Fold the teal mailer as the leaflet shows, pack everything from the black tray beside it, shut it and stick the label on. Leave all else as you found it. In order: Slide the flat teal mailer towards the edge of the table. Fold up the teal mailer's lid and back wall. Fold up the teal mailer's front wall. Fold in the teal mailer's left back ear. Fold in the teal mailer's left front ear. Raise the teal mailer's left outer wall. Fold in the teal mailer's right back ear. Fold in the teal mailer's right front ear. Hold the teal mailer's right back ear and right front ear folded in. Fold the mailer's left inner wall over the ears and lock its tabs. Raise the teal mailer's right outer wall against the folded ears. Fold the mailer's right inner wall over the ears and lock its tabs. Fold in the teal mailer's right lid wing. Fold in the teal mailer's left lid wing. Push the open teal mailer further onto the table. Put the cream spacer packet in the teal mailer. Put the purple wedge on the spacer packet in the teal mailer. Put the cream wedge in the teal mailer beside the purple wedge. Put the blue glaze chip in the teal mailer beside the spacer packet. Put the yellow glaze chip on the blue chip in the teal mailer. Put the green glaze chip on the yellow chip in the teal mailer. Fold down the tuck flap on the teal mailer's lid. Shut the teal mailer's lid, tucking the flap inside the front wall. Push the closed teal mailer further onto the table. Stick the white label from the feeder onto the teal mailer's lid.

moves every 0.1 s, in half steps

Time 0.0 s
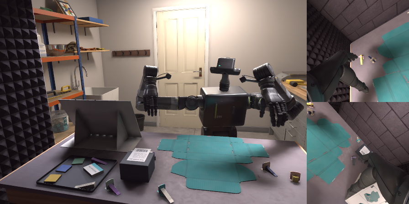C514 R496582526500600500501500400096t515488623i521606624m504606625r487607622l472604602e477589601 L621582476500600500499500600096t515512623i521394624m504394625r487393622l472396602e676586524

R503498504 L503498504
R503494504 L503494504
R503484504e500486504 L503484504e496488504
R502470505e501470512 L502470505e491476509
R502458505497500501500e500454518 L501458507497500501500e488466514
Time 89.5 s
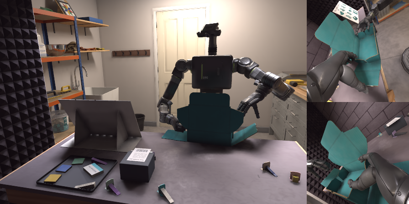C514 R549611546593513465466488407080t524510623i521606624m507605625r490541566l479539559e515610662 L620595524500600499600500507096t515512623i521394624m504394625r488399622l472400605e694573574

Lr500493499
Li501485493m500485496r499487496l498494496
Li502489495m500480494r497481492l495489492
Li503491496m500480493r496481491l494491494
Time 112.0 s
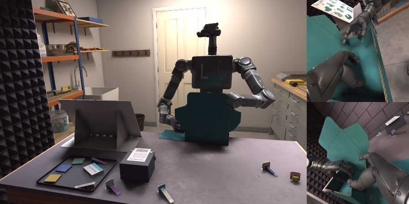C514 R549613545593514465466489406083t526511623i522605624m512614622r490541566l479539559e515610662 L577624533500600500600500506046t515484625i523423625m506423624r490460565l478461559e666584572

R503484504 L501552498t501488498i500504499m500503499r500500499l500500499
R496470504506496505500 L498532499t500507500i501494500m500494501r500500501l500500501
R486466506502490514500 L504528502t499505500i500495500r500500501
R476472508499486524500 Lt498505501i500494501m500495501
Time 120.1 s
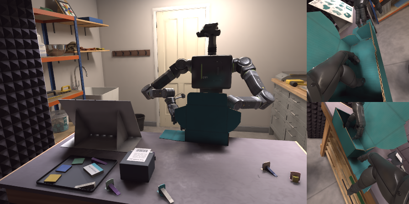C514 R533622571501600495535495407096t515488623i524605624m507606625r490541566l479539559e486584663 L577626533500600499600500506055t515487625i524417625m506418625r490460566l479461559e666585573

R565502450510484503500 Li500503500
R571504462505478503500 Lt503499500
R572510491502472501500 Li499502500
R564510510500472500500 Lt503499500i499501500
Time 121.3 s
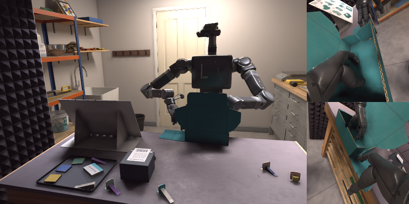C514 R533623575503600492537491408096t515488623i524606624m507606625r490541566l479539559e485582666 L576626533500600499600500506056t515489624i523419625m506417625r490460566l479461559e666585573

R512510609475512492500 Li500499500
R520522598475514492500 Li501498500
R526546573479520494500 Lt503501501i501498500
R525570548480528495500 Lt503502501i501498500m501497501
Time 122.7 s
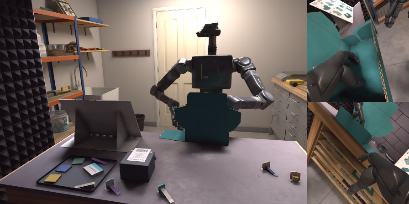C514 R539641597503594466509466406096t515488623i524606624m507606625r490541566l479539559e502592707 L576626533499600499600501506058t515489624i524417626m506417625r490460566l479461559e666585573

Ri498500500m499500500r500496515l501497508
Rm498500500r497514543l500503531
Ri498499500m498500500r496547554l496530547 Lm501499501
Rr496562539l492558537
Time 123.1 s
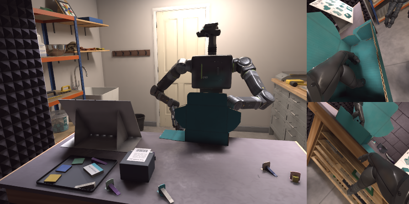C514 R539641597503594466509466406096t515488623i522606624m505606625r488552609l479542591e502592707 L576626533499600499600501506058t515489624i524417626m506417625r490460566l479461559e666586573

Rr499549514l492560512
Rr501523499l497533497
Rr501512498l500513495 Lt503503501
Ri501511496m500513498r500510498
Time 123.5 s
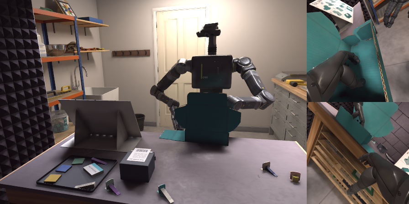C514 R539641597503594466509466406096t515488623i521606624m505607625r487604622l472600604e502592706 L576626533499600499600501506057t515489624i524417626m506417626r490460566l479461559e666586573

Ri502515493m500520494r498519493l497511493 Lm501500500
Ri503511494m500520493r497519492l496507496
Ri503510494m500519491r497518491l495505496
Ri502512492m500517490r498517489l495506495
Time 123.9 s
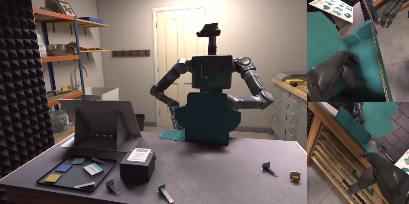C514 R539641597503594466509466406096t515488623i524621616m504633616r484626613l468608600e502592706 L576626533500600499600500506057t515489625i524417625m507417625r490460566l479461559e665585573

Ri502514491m500513492r498517487l497505496
Ri501512491m500510494r499515487
Ri501509491m500506496r499510491l499505495 Lm500500501
Rm500506496l499505495
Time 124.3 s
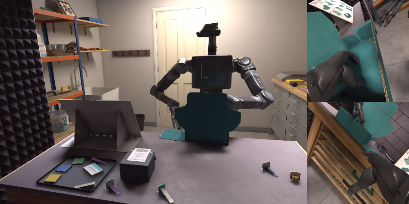C514 R539641597503594466509466406096t515488623i526636606m504645608r483644598l466613597e502592706 L576626533500600499600500506057t515489625i524417625m507417625r490460566l479461559e665585573

Ri501506494m500506496l498505495
Ri501506493l498505495
Ri501506493m500505496l498505495
Ri501506493l498505495
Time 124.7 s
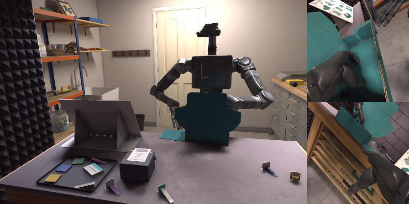C514 R539641597503594466509466406096t515488623i526640602m504653603r482645598l464616594e502592706 L576626533500600499600501506057t515489625i524417626m507417625r490460566l479461559e665585573

Rl498505495
R504506496500510500500i500505494l498505495 Lm499500500
R511518492500524500500i500501498l499505495
R516526490501534498500l499504494 Li500499499
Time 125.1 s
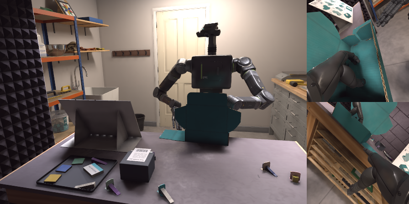C514 R540643597500594466500466406096t515488623i527645596m504654602r482645598l463621588e508597708 L576626533500600499600500506057t515490625i523418625m506417625r490460566l479461559e665585573

R515528488500536500500i500499501l499504495
R509522478500532500500i500499501l498504495
R505514464500526500500 L510528503502500501500i500500501
R498506450502520501500l499501498 Lm501500501
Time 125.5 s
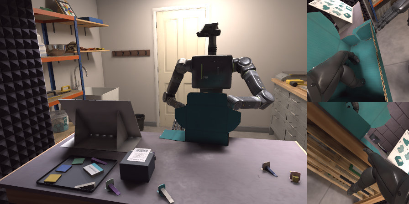C514 R541647592494594466480466408096t515488623i527643597m504654602r482645598l461625583e528607708 L576626533500600499600500506058t514489625i524416625m506417625r490460566l479461559e665585573

R494500441501518503500 Lt504503500
R492488453l501499502
R493474474500500500500 Lt504503500m501500500
R493462492500494500500m500501498
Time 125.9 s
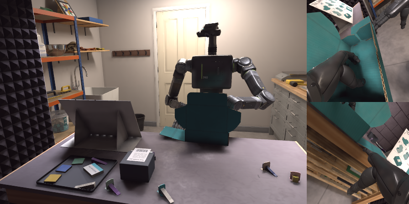C514 R540645585491594467476466409096t515488623i527641599m504654602r482645598l462624585e532612700 L576626533499600499600501506058t515489624i524416626m506417625r490460566l479461559e665585573

R493456496500492500500i500502498
R488458492498482499500i499505494m500500499 Lm500501500
R480466486498470499500i499508490m500500501 Li500501499
R471472481498462499500i499509488
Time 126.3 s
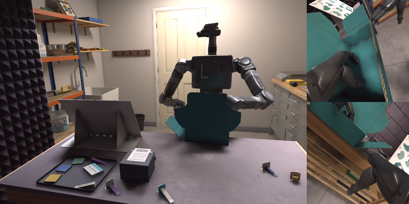C514 R537638584495594466486466407096t515488623i526643597m504654601r482645598l462624585e520608698 L576626533499600499600501506058t515489624i524416625m507417625r490460566l479461559e665586573

R472474479500460500500i500508489
R472476479500458500500i502504494 L510528503t504503501
R475476478502458501500i504499501m500500499 Li500500501m500500501
R476474477504460502500i506494508 Li500499501
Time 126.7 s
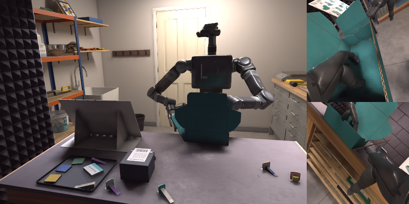C514 R531633580505594467516467407096t515488623i526647592m504653603r482645598l462624585e496594691 L576626533500600499600500506057t515490624i524418625m507417625r490460566l479461559e665585573

R480476474506460501500i507490512m500502498
R482478473510460503500i507488512m500504495
R480478472510462503500
R480478472510462503500i502500499m500502497
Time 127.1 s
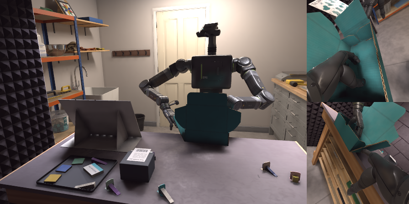C514 R528629576510596473538472412096t515488623i530634606m504654601r482645598l462624585e481577679 L576626533499600499600501506057t515489624i524418626m507417625r490460566l479461559e666585573

R479476471510462503500i498510489 Lt504503501
R480472470509460505500i492514486m501505493
R483470467507460504500i489514484
R486470466507458504500i490512483m500504495 Lm499499500
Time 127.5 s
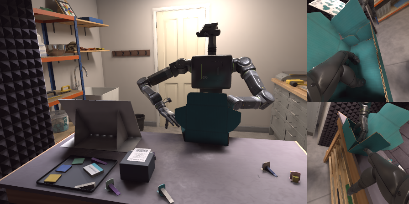C514 R523624570513598483563479425096t515488623i521646593m504656599r482645598l462624585e478570669 L576626533500600499600500506057t515489625i524418626m507417625r490460566l479461559e665585573

R485470468505460503500i495509485m500500499
R488466467504460502500i504503495m500502497 Lt505503500
R489460468500464500500i513495508m500501497
R496448469496468494500i514493512m501498502 Li499499500
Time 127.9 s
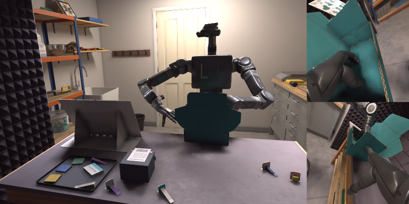C514 R520617564516598488580480443096t515488623i527649589m504656598r482645598l462624585e479571658 L576626533500600499600500505057t515489625i524417626m506417625r490460566l479461559e665585573

R500440469494472490500i507492511m501495505
R501450476494480490500i499495506m502494507
Ri496498502m501495506 Li499499499
Ri496500500
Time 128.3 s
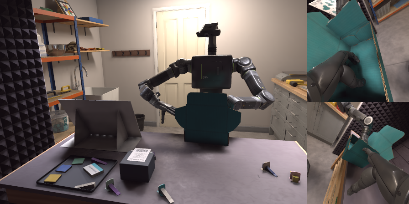C514 R520610561523597487585474453096t515488623i529643597m505649606r482645598l462624585e481571651 L576626533500600499600500505058t515489624i523417625m506417625r490460566l479461559e665585573

R503500499m500500501 Lm500500501
Rm499503498 Lt504502500i501500500
R505498498499498497500t500505502i497478519m499477515r504466522l506489512 Lm501499501
R513492497496492491500t500511501i494446528m499448518r505452524l510474521 Li501501501
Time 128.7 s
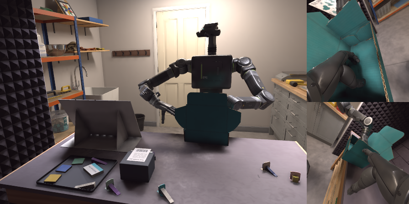C514 R521610561524596487584473454096t515489623i526639601m504646610r483639604l463622588e481571651 L576626533500600499600501505058t515490624i524417625m506417625r490460566l479461559e665585573

R519492494491488482500t500512501i495447524m500448515r504456518l509474519e506510492
R521498486488486476500t500512500i497463510
R522504479487486473500t500508500i499482502m500490500r501488500l502493503 Lt503502501
R529506479488490471500i500493500m500492500r500489500l501494503
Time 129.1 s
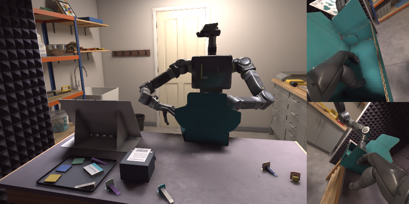C514 R525609558541590482582455465068t515505625i521583625m504593625r488592622l472595607e484575648 L576626533499600499600501506058t516490624i524417625m507417625r490460566l479461559e666586573

R534504481488496474500t500505499i500496500m500488500r500489500l501490503 Lm500499501
R538502483490500475500t500507499m500489500r500495500l500489502
R539500484489500477500t500505500i500495500m500499500r500495500l500492501 Lt502502501i499501500
R539502486489500477500t501522498i500487499m500496499 Lm499499501
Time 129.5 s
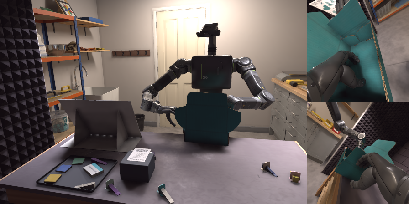C514 R533609555556580476574439470054t515511624i521578625m504583625r487583622l472584609e489582646 L576626533499600499600501506057t516489624i524417626m507417625r490460566l479461559e666586573

R537504485491500478500t503537491i500480496m500491498r500497500
R534506486494500481500t500499500i500504500m500498500
R533506488495500484500
R530506488495500488500i500514502m500505502 Li501500500
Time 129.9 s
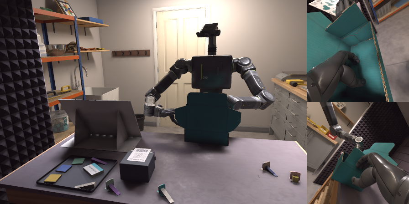C514 R538610552564572473566430472037t515522624i521572624m504577624r487581622l472583609e494587644 L576626533500600499600500506057t515490625i523418625m506417625r490460566l479461559e666586573

R530504488496500491500i500509501m499505502
R532500485499500497500i500511501m499505502 Lt502501500i501499500m500498500
R532498480503500504500i500511501m499505501
R528494480504500506500i500508501
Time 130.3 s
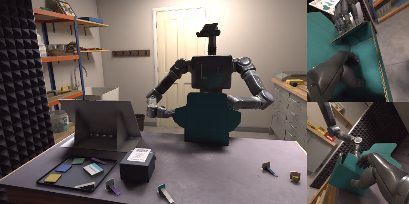C514 R544609550567569472564428473053t515513624i521583625m504581625r487581622l472583609e497589642 L576626533500600499600500506058t515489624i524417625m506417625r490460566l479461559e666586573

R522494484502500505500i500500501
Ri500497500m500502501 Lm501499501
R507500495501500503500
Rm501501500e495492497
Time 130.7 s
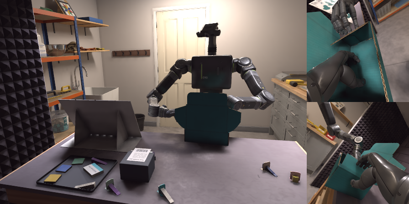C514 R545609548566570472565429473053t515513624i521581626m504582626r487581622l472583609e497589641 L576626533500600499600500506058t515489624i524417625m506417625r490460566l479461559e666586573

Rm501500500
Li499500500
Rm500499500
R508500497505500512500 Li499501500m500499501
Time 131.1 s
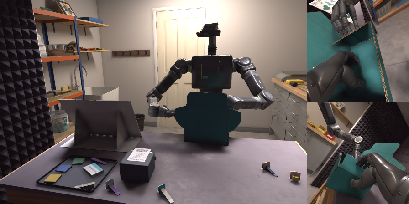C514 R546609548565571473565429473053t515513624i521581625m504582626r487581622l472583609e497588640 L576626533499600499600501506058t515489624i524417625m506417625r490460566l479461559e666586573

R517502493512498526500m500498500
R522502491515498537500
R522504491516498539500
R519504494516500539500
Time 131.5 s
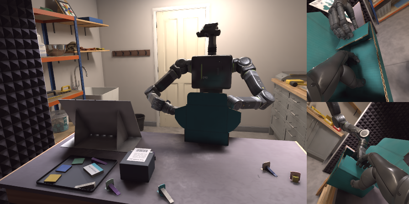C514 R548610547547586481580449467053t515512624i521581625m504580625r487581622l472583609e494582637 L576626533499600499600501506058t515490624i523417625m506417625r490460566l479461559e666586573

R517506493516500539500
R514508494516500539500
R514510494516500539500
R514514494516500539500t501502500
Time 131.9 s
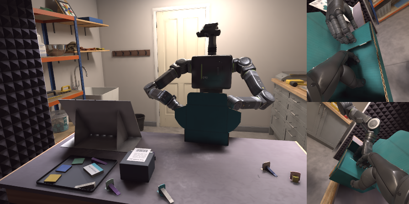C514 R549612547522597491590476463053t515512624i521581625m504580625r487581622l472583609e493574631 L576626533499600499600501506058t515490624i523417625m506417625r490460566l479461559e666586573

R514518494516500539500 Lt501501501
R512524495514500534500e513470462
R508528497512500526500t500503500 Lm500499500
R504524497505500516500t500504500 Lt501501500
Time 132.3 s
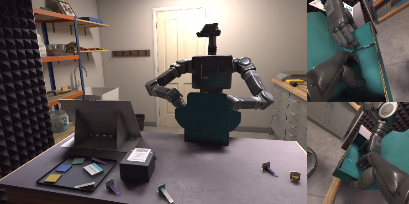C514 R550617546501600499592498462054t515511624i521581625m504580625r487581622l472583609e495568623 L576626533500600499600500506057t515489625i523417625m506417625r490460566l479461559e666586573

R503514499
Rt500505500 Li501500500
hold
hold
R502508501501496498500t500502500i500496500r500496500l500497500 Li501499500
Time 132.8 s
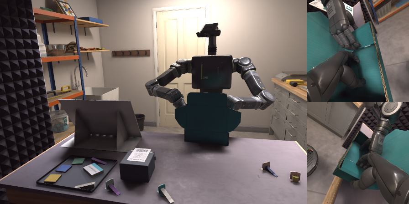C514 R550618546499600499593500462054t515512624i521581625m504581625r487581622l472583609e495568623 L576626533500600499600501506057t515489624i523418625m506417625r490460566l479461559e666586573

R499512502501492498500t500501500i500495500r500495500l500495500
R498516504i500495500r500495500
R496514503t500508500i500497500m500498500r500496500l500496500
R494514504t500509499 Lm500500501
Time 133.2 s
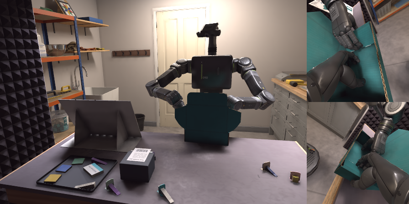C514 R549620547500600500594500465049t515515624i521577625m504580626r487575622l472578609e496570623 L576626533500600499600500506057t515489624i524417625m506416625r490460566l479461559e666586573

R492512503t500509499i500498499m500497499r500498500l500497500
R495514502t500507499i500496499m500496499r500497500l500497500
R495514502t501507499i500494499l500497500 Lm500500501
R495510502t501507500i500494500m500497500l500497500
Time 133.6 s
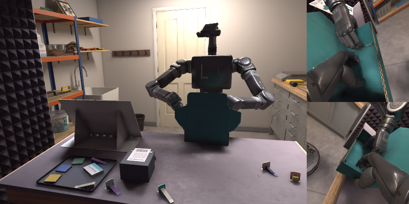C514 R548623547500600499594500465039t515521624i521573625m504576625r487573622l472574609e496570624 L576626533499600499600501506058t515489624i524417625m506417625r490460566l479461559e666586573

R495504502t501508499i500495500m500497500r500497499
R495502502t500508499i500494500m500496500r500497499l500497500 Lt501500501i499500500
R495500502t500509499i500493499m500496500r500498500l500497500 Lm500500501
R495500502t500510498i500491498m500496499r500499500l500497500
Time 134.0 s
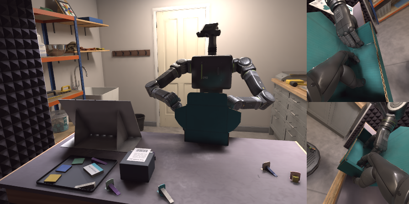C514 R547623548500600500594500465029t515527623i521570625m504572625r487570621l472571609e495571625 L576626533499600499600501506057t515489624i523417625m506417625r490460566l479461559e666586573

R495498502t501510498i500491498m500496499r500499500l500497500
R495500502t501510497i500490498m500495499r500498500l500497500
R495498502t501510498i500490498
Rt501511498i500489498m500495500l500498500
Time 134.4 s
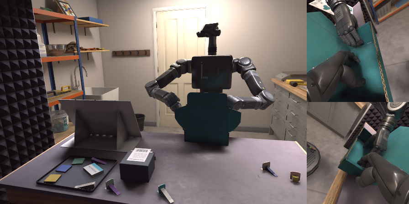C514 R546623548500600500594499465023t515530623i521568625m504569624r488569621l472568609e494571625 L576626533500600499600501506057t515489625i523417625m506417625r490460566l479461559e666586573

Rt501512497i500488497m500495499r500498500 Lt500501500
Rt501513496i500487497m500494499l500497500 Lm500501500
Rt502516495i499485496m500493498r500497499
hold
R497500501t502518494i499484495m500492498l501499500
